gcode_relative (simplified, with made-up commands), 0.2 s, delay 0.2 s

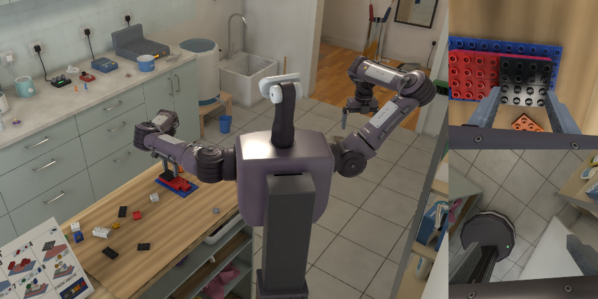R 420 -382 335, 0 0 -100, 0 -100 0, 110. L 541 409 53, 1 0 -100, 68 73 0, 57. Base. Camera -1078 221 1270, 82 -3 -56, -5 -100 -2

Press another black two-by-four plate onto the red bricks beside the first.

T1 G91 G1 X1.2 Y1.3 Z0.0
T2 G91 G1 X2.0 Y0.4 Z6.0 A0.0 B0.0 C0.0 S67.6
